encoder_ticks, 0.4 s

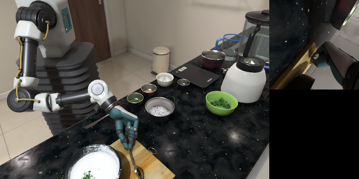R joints -6 42 108 -3 -63 -31, 430 -536 34, 14 -88 -46, 87 33 -37, 0, tips 16 41 124, 17 52 125, 6 45 63, -10 43 55, -22 41 51. Torso joints 346. Camera 504 -908 544, -9 81 -58, 100 7 -5
1974,2526,3281,2010,1334,1691,0,16,41,124,17,52,125,6,45,63,-10,43,55,-22,41,51,346

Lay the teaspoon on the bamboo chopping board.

1974,2522,3276,2007,1339,1691,0,20,62,115,21,30,115,6,45,63,-10,43,56,-21,41,51,346
